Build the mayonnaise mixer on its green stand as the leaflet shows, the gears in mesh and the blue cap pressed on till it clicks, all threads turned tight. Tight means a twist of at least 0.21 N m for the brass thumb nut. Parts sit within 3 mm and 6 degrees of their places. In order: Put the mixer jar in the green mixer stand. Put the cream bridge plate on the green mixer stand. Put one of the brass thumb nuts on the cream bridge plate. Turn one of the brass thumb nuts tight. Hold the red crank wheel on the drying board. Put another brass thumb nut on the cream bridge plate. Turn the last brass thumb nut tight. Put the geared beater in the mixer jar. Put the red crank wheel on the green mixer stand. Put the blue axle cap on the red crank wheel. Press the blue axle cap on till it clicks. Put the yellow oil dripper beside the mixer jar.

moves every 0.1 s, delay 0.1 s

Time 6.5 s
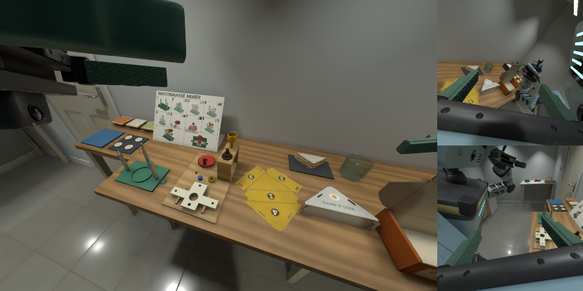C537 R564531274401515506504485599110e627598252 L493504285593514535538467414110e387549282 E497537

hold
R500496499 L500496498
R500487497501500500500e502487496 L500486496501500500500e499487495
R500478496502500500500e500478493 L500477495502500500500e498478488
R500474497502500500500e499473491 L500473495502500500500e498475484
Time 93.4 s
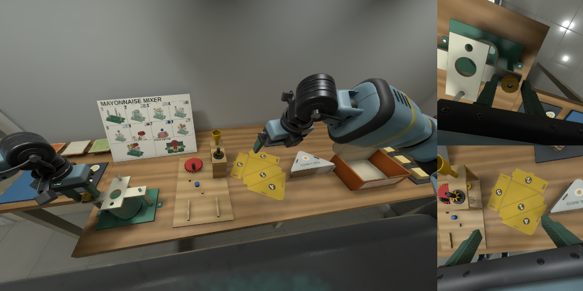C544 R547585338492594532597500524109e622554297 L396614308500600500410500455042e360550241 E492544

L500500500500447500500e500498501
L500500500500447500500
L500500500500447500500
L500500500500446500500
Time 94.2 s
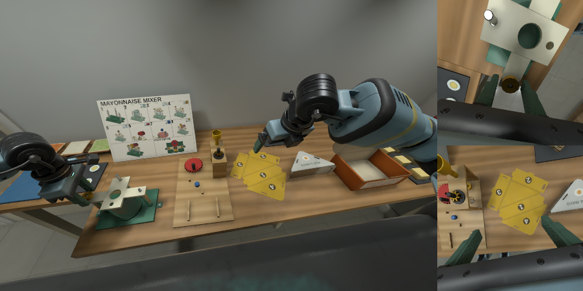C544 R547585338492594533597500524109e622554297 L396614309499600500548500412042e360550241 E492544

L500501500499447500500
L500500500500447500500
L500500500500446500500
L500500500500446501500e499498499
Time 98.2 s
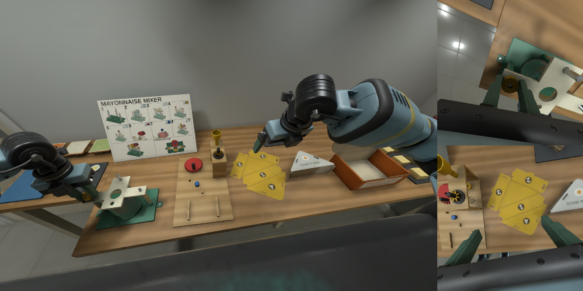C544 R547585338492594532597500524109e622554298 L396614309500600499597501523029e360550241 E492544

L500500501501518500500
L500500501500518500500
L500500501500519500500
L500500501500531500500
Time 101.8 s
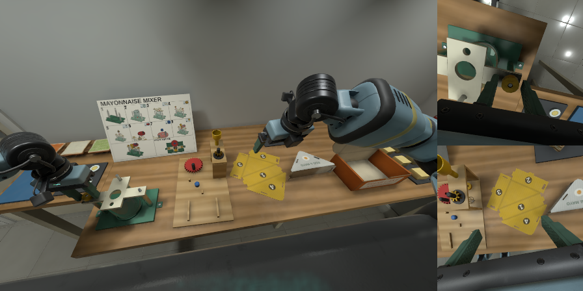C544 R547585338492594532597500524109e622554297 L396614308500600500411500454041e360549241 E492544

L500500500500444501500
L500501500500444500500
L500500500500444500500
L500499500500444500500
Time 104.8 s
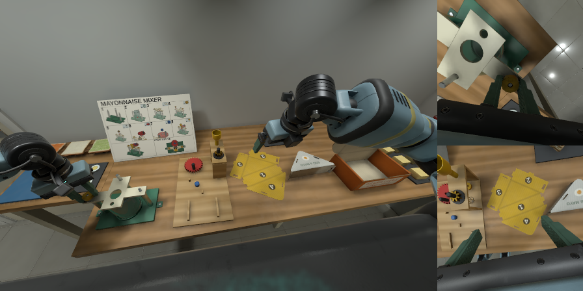C544 R547585338492594532597500524109e622554298 L396614309500600500419500441029e360550241 E492544

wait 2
L500500500500501500500
L500500500500504500500
L500500500500508500500
L500500500500510500500
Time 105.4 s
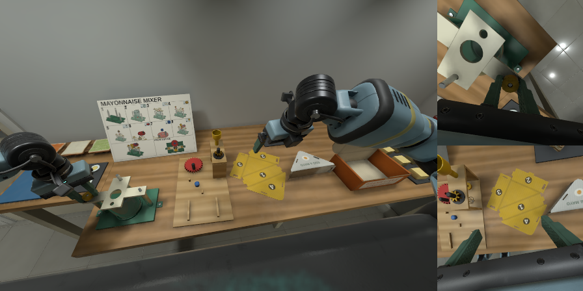C544 R547585338492594532597500524109e622554298 L396614309500600500417500444028e360550241 E492544

L500500500500510500500
L500500500500496500500
hold
hold
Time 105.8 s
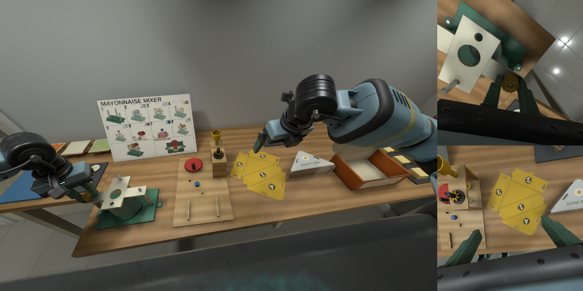C544 R547585338492594532597500524109e622554298 L396614309500600500416500445029e360550241 E492544

hold
hold
L500500500500500500518
hold
hold
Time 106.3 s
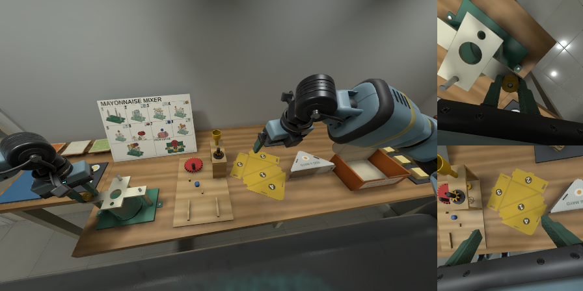C544 R547585338492594532597500524109e622554298 L396614309500600500417500445044e360550241 E492544

hold
L500497500
L500491500
L500486500
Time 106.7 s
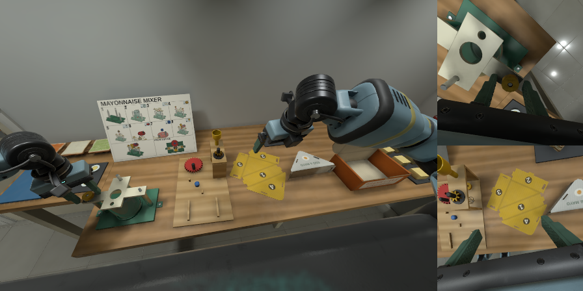C544 R547585338492594532597500524109e622554298 L396612309500600500417500445046e360550241 E492544

L500482500
L500485500500489500500
L500493500500469500500
L500499500500454500500
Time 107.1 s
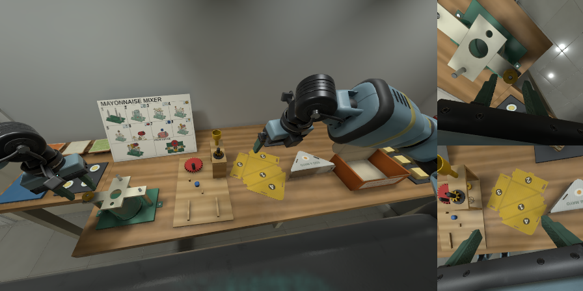C544 R547585338492594532597500524109e622554298 L396607309500600500430500428046e359549240 E492544

L500500500500450500500
L500500500500449500500e500497500
L500500500500449500500
L500500500500449500500
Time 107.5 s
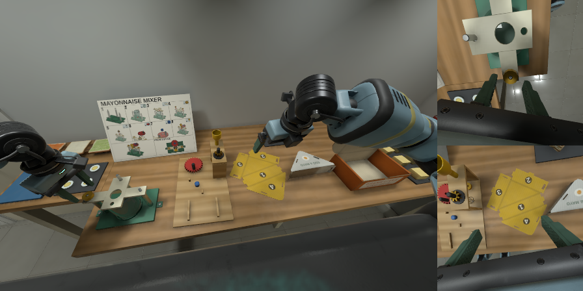C544 R547585338492594533597500524109e622554298 L396607309500600500499500400046e359548240 E492544

L500500500500449500500
L500500500500460500500
L500500500500481500500
hold
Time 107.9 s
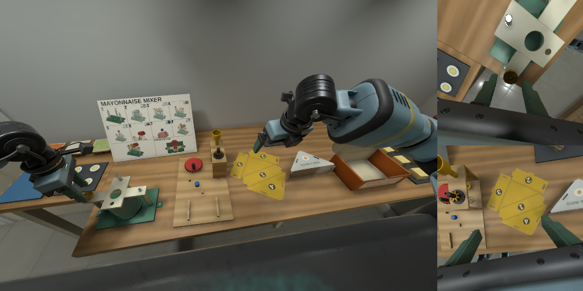C544 R547585338492594532597500524109e622554298 L396607309500600500552500415046e359549240 E492544

L500500500500500500500
hold
R495501502
R485504505
R473507509
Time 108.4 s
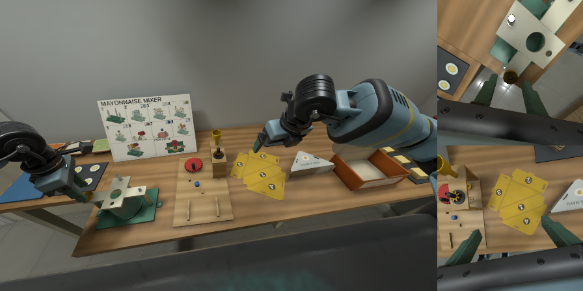C544 R545586339492594532597500524109e619555300 L396607309500600500552500414046e359549241 E492544

R463509513501501500500
R457511514
R454512515501501500500
R454511515502501500500
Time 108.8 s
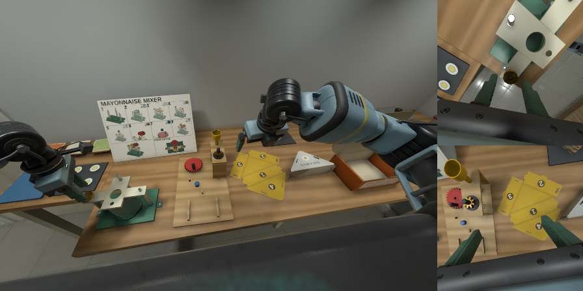C544 R529590344492594533597500523109e603558310 L396607309500600500552500414046e359549240 E492544

R454511515
R455511515
R454511515501500501500
R453511516502500501500
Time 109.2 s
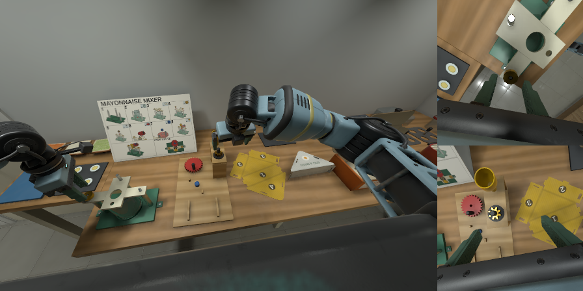C544 R509595351492594534598500522109e583560317 L396607309500600500552500414046e359549240 E492544

R454511516
R454511515502501500500
R454511515
R456515515
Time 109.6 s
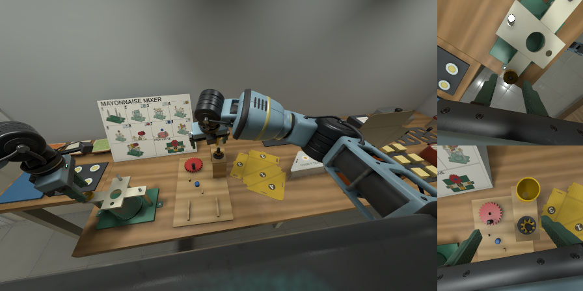C544 R488600358493593536598500521109e563561319 L396607309500600500552500414046e359549240 E492544

R460522514501500501500
R468531511
R481537507
R491537503501500501500
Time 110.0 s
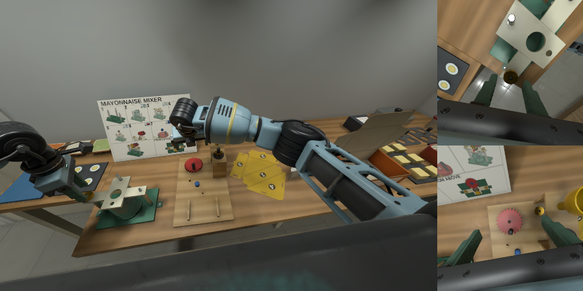C544 R473611363493593536598500521109e548565316 L396607309500600500552500414046e360549240 E492544

R497528501
R500517501
R500507500500500500500
hold
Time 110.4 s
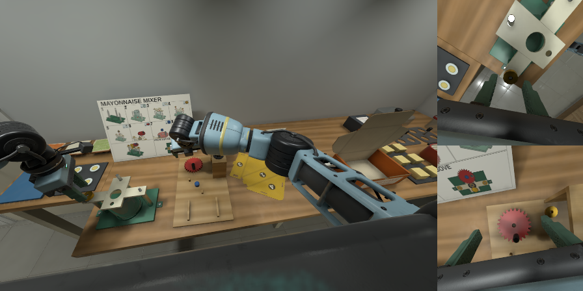C544 R471622364492593537598500520109e547569315 L396607309500600500552500414046e359549240 E492544

hold
hold
R502510499500500501500
R503520499
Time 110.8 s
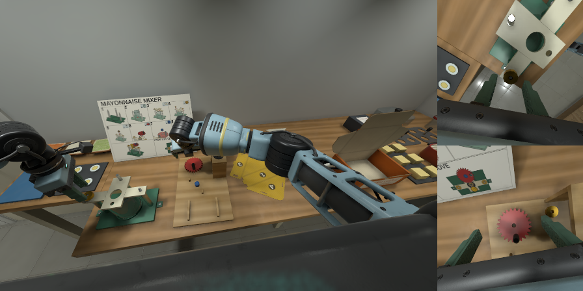C544 R471622364492593537598500520109e547570315 L396607309500600500552500414046e359549240 E492544

R503525499
R502524500
R500524500
R500524500
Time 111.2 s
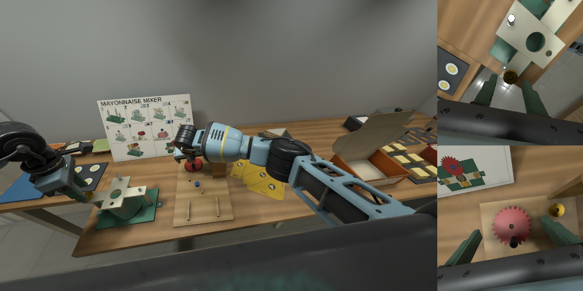C544 R472633363492593537598501520109e547575313 L396607309500600500552500414046e359549240 E492544

R500521500
R500518499
R499510500
R500503500
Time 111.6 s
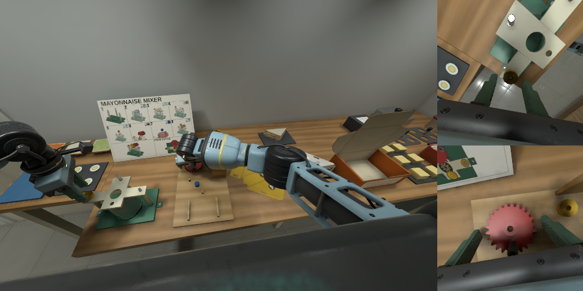C544 R472641363492593537598501520109e545579311 L396607309500600500552500414046e359549240 E492544

R500500500
R501500500499500501469
R500500500
R500500500500500500500
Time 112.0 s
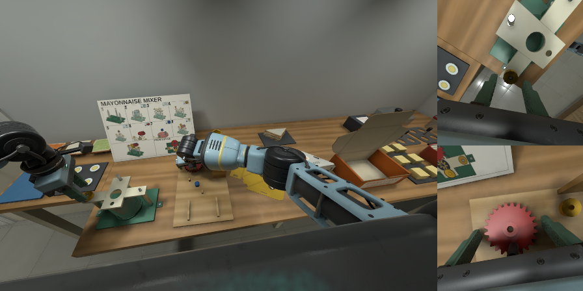C544 R472642364491593536598502520098e546579312 L396607309500600500552500414046e359549240 E492544

hold
hold
hold
R500489500 L503488502500500499500
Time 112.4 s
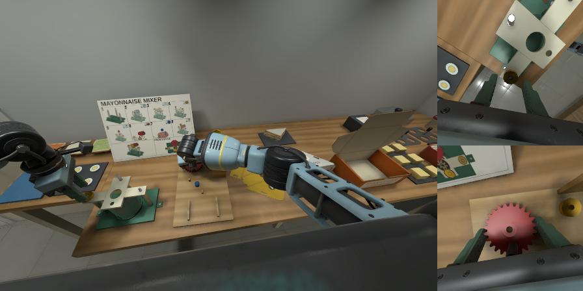C544 R472642363491593536598502520089e546579312 L396607309500600500552500414046e359549240 E492544

R500475500 L508479506501500498500
R501461501 L523486515503500495500
R502454500 L537501524505501491500e507500522
R505450499 L544511529506501489500e509503526
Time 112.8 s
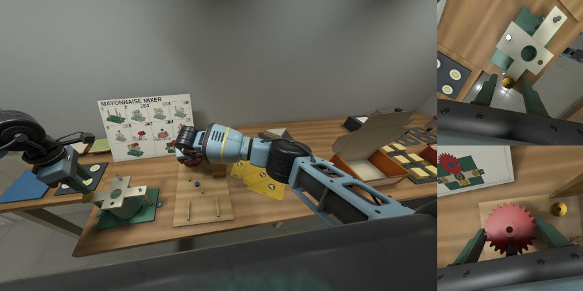C544 R472627363491593537598502520089e549572315 L405602315508600504551500414046e361548246 E492544

R509449497 L546515531507501489500
R516453495 L546517529506501489500
R523453493 L546516530507501488497
R530459490 L546516530507500488500
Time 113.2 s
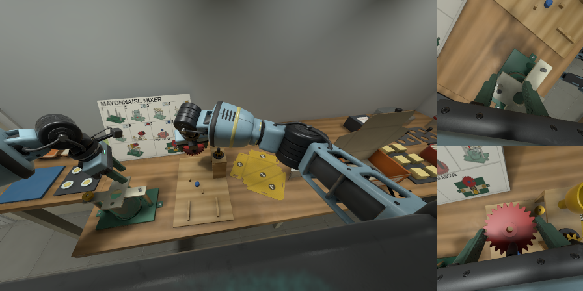C544 R479605361491592537598502521089e557563318 L425609328524596513550499413043e367552258 E492544

R536467488 L545516530507500488500
R542474487500499499500 L545516530507501489500
R546480486 L545516530507501489500e519516524
R548487485e547493495 L545516530507501488500e521516523
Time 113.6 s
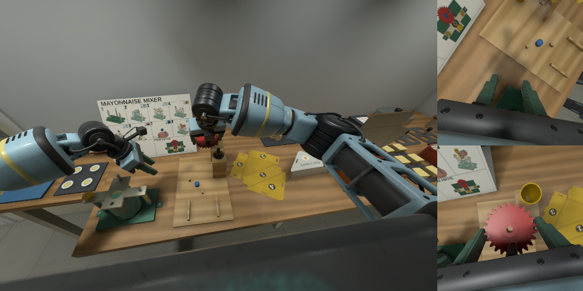C544 R496592355491592537598501522089e575558319 L445616341540589522549499413043e374559269 E492544

R550491484 L546516530507501488500
R549493484499499499500 L545515530507501489500
R550494484 L545516529507500489500
R550494484499499500500 L544517529507500489500
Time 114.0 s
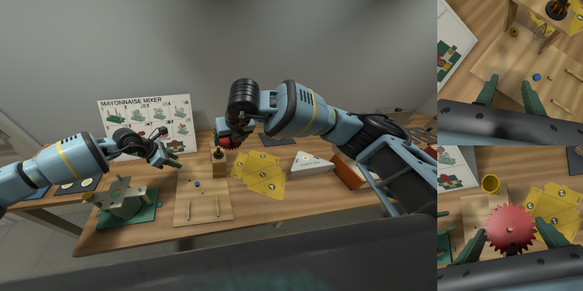C544 R518588348491592537597500523089e596557314 L465623354555578529547499412043e386569279 E492544

R550494484 L543518529506501490500
R548494484 L540524525504500493500
R544494486499499499500 L534527521503500496500
R535496489 L525525515
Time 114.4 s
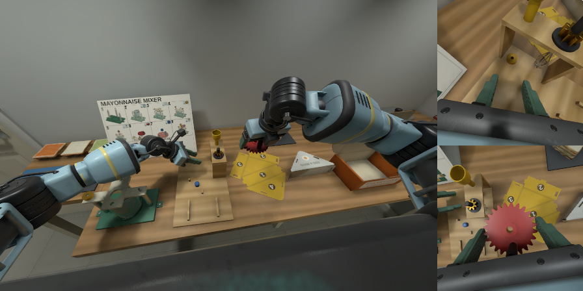C544 R538586341491593537597500524089e615556303 L482632365564570533546499411043e402579286 E492544

R523497492 L516518510
R511498496500500500500 L508510505
hold
hold
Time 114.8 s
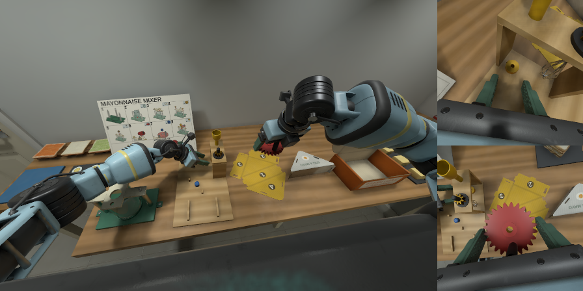C544 R545585339491593537597500525089e621555298 L487637367564570533546500411043e408582288 E492544

hold
L505506502
L510512505
L513511504
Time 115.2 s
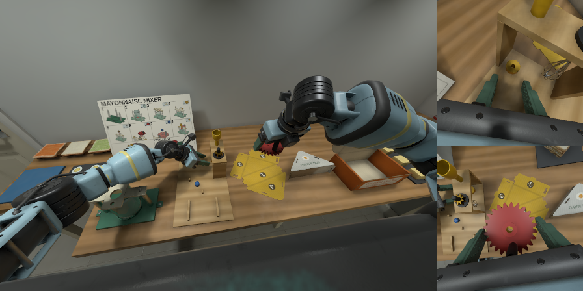C544 R545585339491593537597500524089e621555298 L489640368564570533546500411043e411583289 E492544

L513505504501499500500
L514502502
L513501502
L513500502
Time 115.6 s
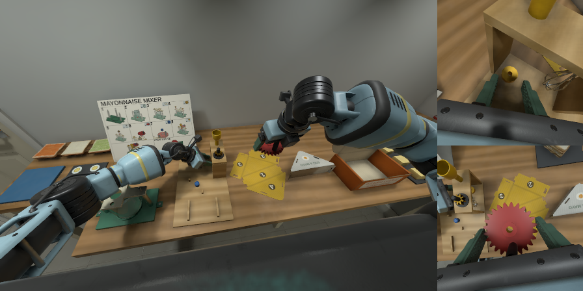C544 R545585339491593537597500524089e621555298 L495641370564569534547500412043e416584290 E492544

L511499502
L508500501
L502500500
hold
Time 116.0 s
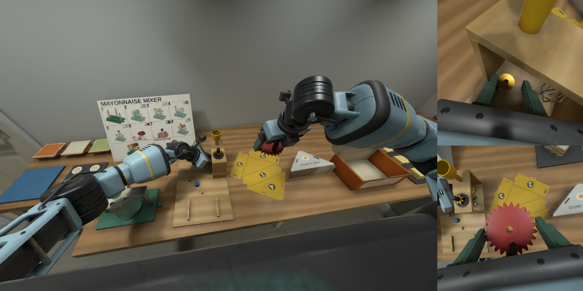C544 R545585339491593537597500525089e621555298 L498641370563569534547500412043e419584291 E492544

hold
L500500500500500500474
hold
hold
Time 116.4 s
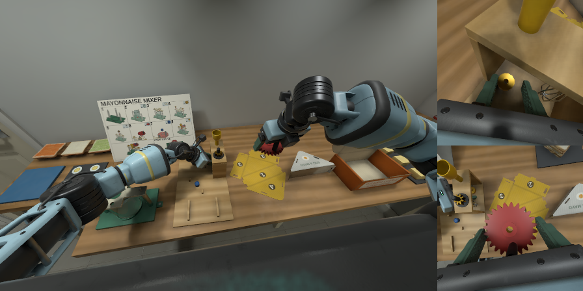C544 R545585339491593537597500524089e621555298 L498641370563569534547500412030e419584291 E492544

hold
hold
hold
L493491496
L484482490
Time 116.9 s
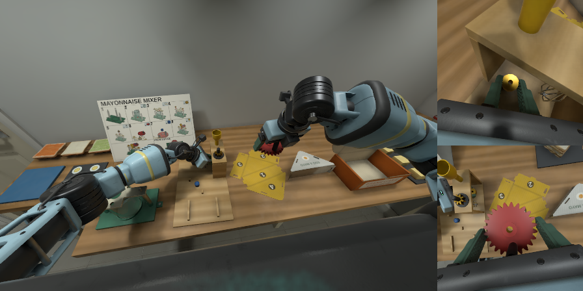C544 R545585339491593537597500524089e621555298 L497640369563569534547500412027e417583291 E492544

L474475482
L469474473499500500500
L467473469499499500500e452481482
L467474466e453481478
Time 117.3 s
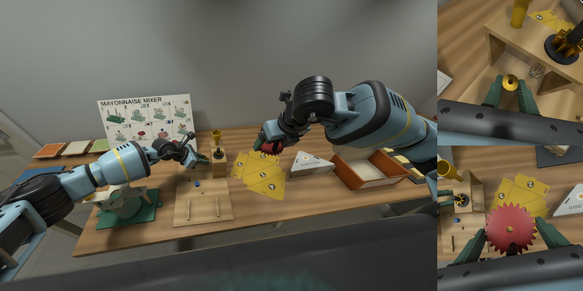C544 R545585339491593537597500525089e621555298 L484629359563570535548501412027e398576285 E492544

L468475466499499499500e457483474
L467475465
L466474465500499500500
L466476465500499500500
